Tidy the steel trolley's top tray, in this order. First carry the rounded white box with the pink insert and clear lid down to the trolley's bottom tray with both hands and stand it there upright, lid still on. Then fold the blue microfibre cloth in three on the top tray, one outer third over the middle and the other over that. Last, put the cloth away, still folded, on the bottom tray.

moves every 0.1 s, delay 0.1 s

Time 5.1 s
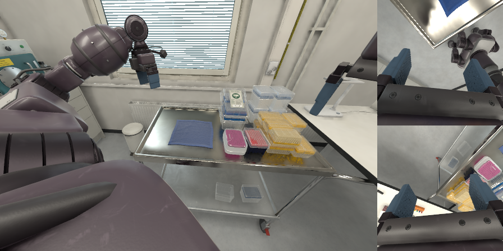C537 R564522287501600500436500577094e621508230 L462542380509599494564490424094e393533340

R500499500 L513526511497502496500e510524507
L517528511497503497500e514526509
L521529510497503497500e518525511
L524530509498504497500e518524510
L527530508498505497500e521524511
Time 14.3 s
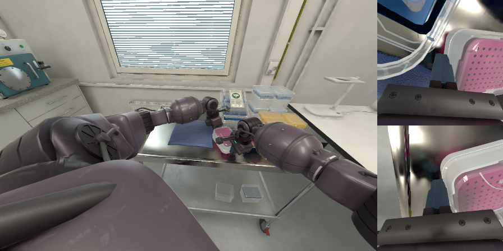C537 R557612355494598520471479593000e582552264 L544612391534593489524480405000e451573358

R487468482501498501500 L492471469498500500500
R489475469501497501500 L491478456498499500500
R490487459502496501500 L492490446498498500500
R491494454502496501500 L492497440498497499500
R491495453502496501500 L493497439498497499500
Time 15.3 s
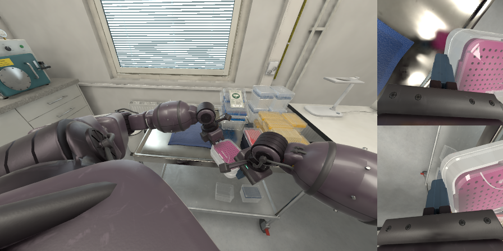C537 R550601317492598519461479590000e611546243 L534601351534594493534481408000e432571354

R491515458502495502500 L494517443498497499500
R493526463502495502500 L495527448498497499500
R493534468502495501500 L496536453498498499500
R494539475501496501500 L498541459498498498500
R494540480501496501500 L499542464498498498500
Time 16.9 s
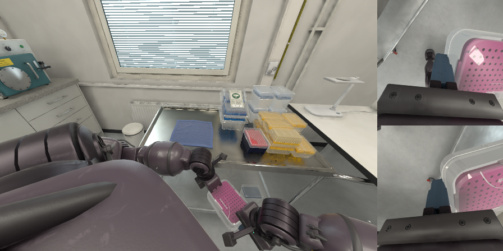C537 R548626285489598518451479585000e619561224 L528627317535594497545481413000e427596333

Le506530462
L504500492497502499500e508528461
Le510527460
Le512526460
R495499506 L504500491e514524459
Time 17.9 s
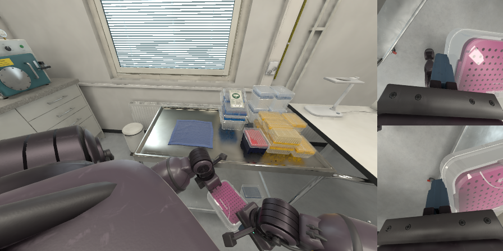C537 R548626285489598517451480585000e619561224 L528627317535594497545480413000e436619296

Le521510466
hold
hold
hold
hold
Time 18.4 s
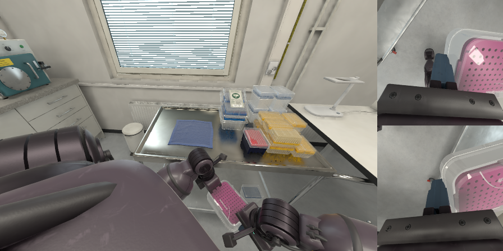C537 R548626285489598517451480585000e619561224 L527627317535594497545481413000e442623285

hold
R496506508503499501500 L504508493
R495516508 L502518494498501498500
R494531510503498501500 L500532496497500499500
R494541512503497501500 L499542497497499499500
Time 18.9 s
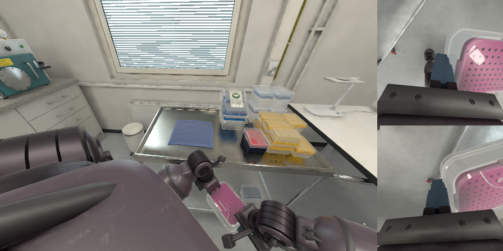C537 R548631285489598518450479584000e618563224 L527631318535593497546480413000e440623283

R493549513504496502500 L497550498498498499500e488499480
R493551514504496502500 L497553498498498499500e491499480
R493552514504496501500 L497554498498498499500
R493552514504496501500 L497554498498498499500
R492553514504497502500 L497554499498498499500
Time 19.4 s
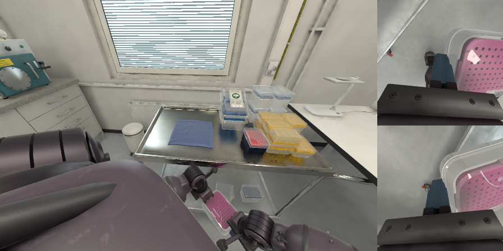C537 R547657289486597519445476580000e611576224 L524657321536593498551479416000e434622276

R492552515504498502500 L498554500498499499500
R491551518504499502500 L500553504
R491550520505501502500 L502552508498503499500
R491547523506504502500 L505549513497505498500
R491543524506506502500 L508545517497507498500
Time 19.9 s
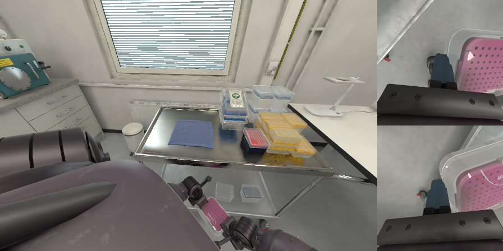C537 R546684295483596522445472578000e597590227 L522684326537593498551478417000e435622277

R492533523505506502500 L508535516497508499500
R493523519504505502500 L508525511498507500500
R494511514504504501500 L506513504
R494503508503502501500
hold
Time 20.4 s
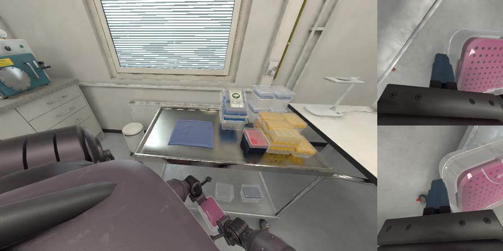C537 R544697302483595527452468582000e583599230 L524697334537593494544477413000e442622288

R496498506
L504501493498501499500
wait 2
L505500494
R496497506
Re503502502 L505499494e502504497
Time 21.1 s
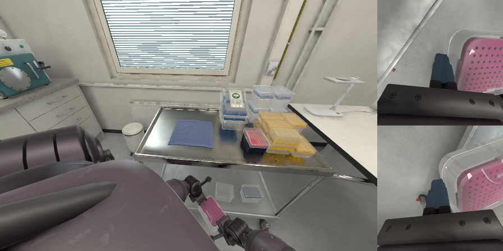C537 R545697302483595528452468582000e583599230 L524697334537593494544477413000e442622289

Re507505502 Le501507496
R496497506e510508502 Le499509497
Re512509502 Le498510499
Re514511502 L505498494e497511499
Re516513502 Le496513499
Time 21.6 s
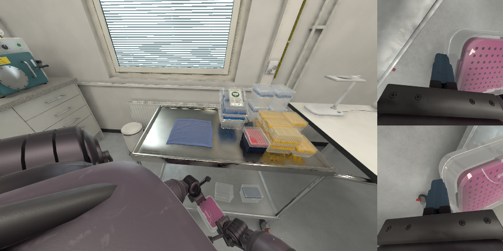C537 R542694300483595528452468582000e585598228 L522694333537593494544477413000e439622286

R497496507e518515502 Le496515500
Re520517503 Le496516500
Re521519503 L506499495e496517500
Re521521504 Le495518501
R497495507e521523505 L506498495e495518501
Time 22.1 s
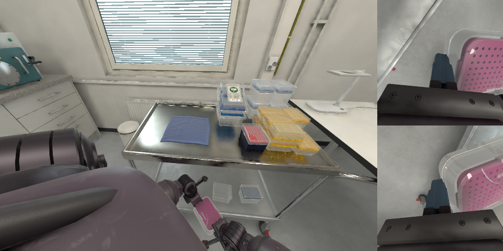C537 R536685295484595527452468582000e589597223 L515685327536593494544477413000e430620281

Re521524505 Le495518501
Re520524506 Le496518501
R498496507e518525506 Le496518502
Re517526506 L506498495e496517502
R497496507502500501500e516526507 Le497517502
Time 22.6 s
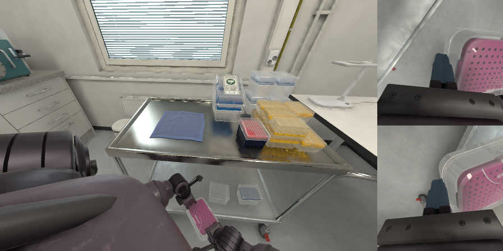C537 R527671288484595528452468582000e591596217 L506671320536593494544477413000e418615275

Re515526508 Le497517502
Re514527508 Le497517502
Re513528507 L506499494e497517503
Re511528508 Le497517503
R498497507e510527508 Le498516503
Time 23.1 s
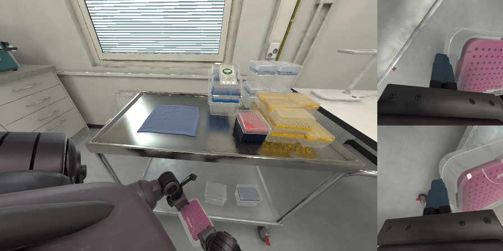C537 R518657281484595527452468582000e590595213 L498657313536593494544477413000e408610270

Re509526508 L505499494e498516502
Re507526508 Le499516502
R497497506e506524508 Le499514502
R497498506e504519507 L505499494e499512502
Re502514506 Le500509501
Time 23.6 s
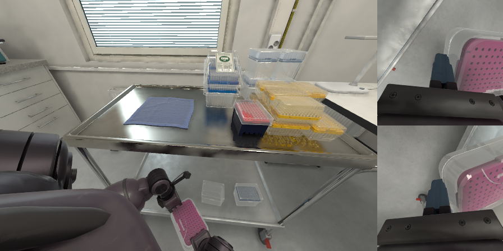C537 R512643275484595527452468581000e588595211 L491643307536593494544477413000e400604266

Re501511504 Le500507501
Re500509503 L504500494e500506500
Le500504499
hold
hold
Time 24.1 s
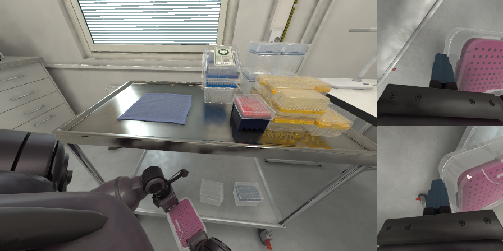C537 R509637273484595528451468581000e587595210 L489638306536593494544477413000e397601265

hold
L504501493
hold
hold
R495506512503500503500 L503507499
R494513519504500504500 L501514506
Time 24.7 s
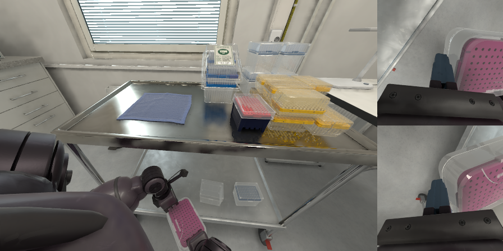C537 R509637273484595528451468581000e587595210 L489638306536593494544477413000e397601265

R491522528506500504500 L499523515
R490527535507500505500 L498529522
R489532539508500505500 L497533526
R489533540508500505500 L497534527
R488533539509500505500 L496534527
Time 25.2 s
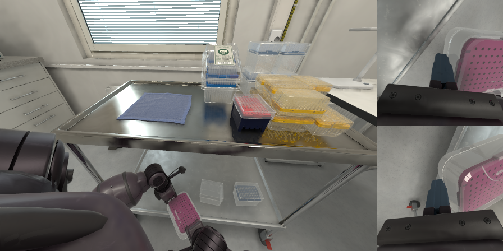C537 R507651286479591535453459578000e581598213 L486651318537593494544477413000e398602271

R488532540509500506500 L497534527498500499500e511507515
R489532540509500505500 L497535527e513508515
R489532540508500505500 L498535528e515508518
R490531540508501505500 L500534529498502499500e517507522
R492530539508502505500 L504533529498504499500
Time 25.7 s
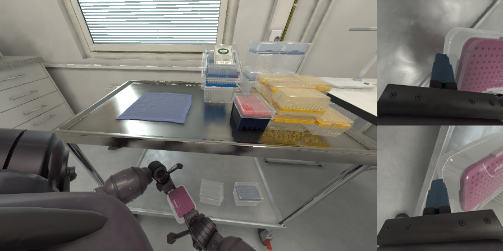C537 R503669304473585545456448573000e569602219 L482668335537593494544477414000e402604280

R498527537508505504500 L513530529498507499500
R502524535507508503500 L520527528499509499500
R504525530506509502500 L523528524499509499500
R502527525504507502500 L520530518498508499500
R500526519503504501500 L514529510
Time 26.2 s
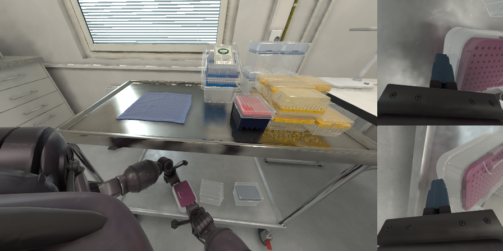C537 R505684318475580555467439572000e554603226 L488683352536593490534476409000e415607296

R498520514502502501500 L509524503
R496514509 L504518497499501500500
R496508508 L504513495
R496502507 L504508494
R496501505
